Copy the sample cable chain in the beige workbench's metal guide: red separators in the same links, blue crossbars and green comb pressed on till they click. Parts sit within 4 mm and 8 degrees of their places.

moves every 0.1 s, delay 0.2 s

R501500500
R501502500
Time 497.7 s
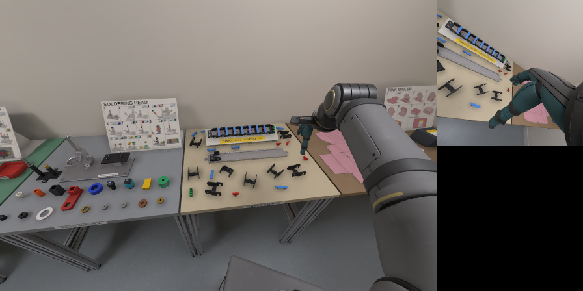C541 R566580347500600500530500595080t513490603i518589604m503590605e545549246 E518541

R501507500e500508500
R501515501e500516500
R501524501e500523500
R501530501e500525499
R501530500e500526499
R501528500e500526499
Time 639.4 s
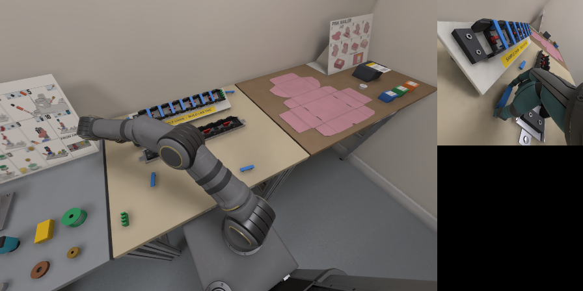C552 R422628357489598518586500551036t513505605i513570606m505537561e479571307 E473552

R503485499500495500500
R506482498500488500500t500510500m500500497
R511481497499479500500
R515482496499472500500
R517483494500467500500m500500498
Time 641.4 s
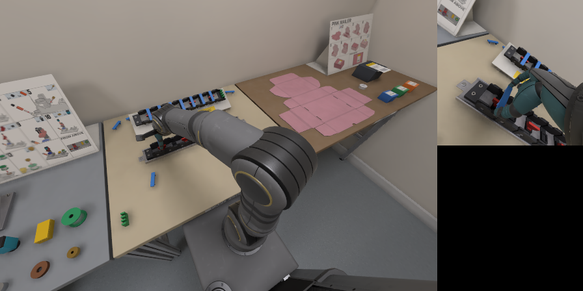C552 R444615348481598491455499589035t513506605i513570605m505537554e520544278 E473552

hold
R500504500500500499500
R500507500500501499500
R500509500
R500508500
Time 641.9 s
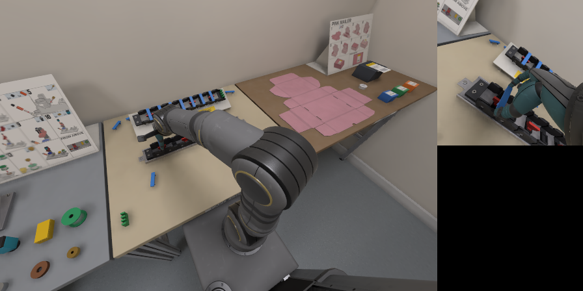C552 R444616348481598491454500589035t513506605i513570605m505537554e520544278 E473552

R500507500
R500506500
R500505501
R500505501
hold
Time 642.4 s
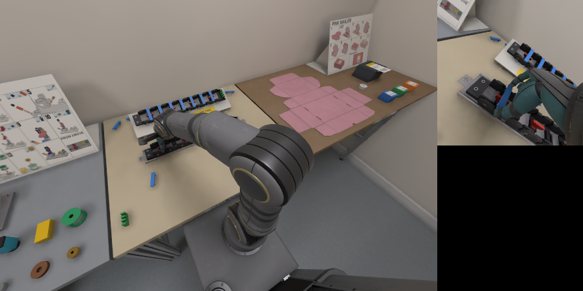C552 R444619348482598491455500589035t513506605i513570605m505537554e519544279 E473552

hold
hold
Rt501508500i500493500m500501499
Rt500503500i500498500m500500499
R501499500t500499500i500501500m500499500
Rt500498500i500501500m500499501
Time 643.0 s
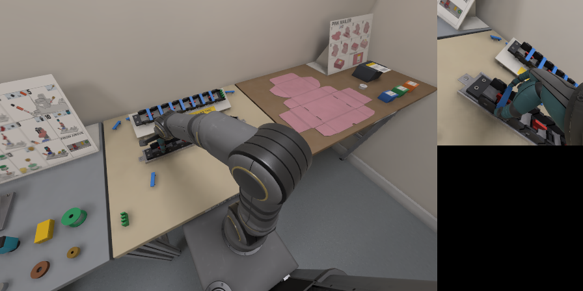C552 R444620348482598491455500589035t513506605i513570606m505538553e519544280 E473552

Rt500498500i500501500
Rt500498500i500502500
Rt500496500i500504500
Rt500497500
R500500501t500499500i500504500m500500504
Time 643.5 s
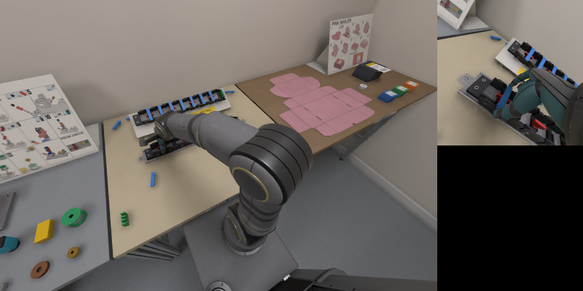C552 R444620348482598491455500589039t512503605i513573606m505537554e519544280 E473552

Rm500500505
R500499501m500500505
R500492501m500500505
R500486502
R496486510501500499500
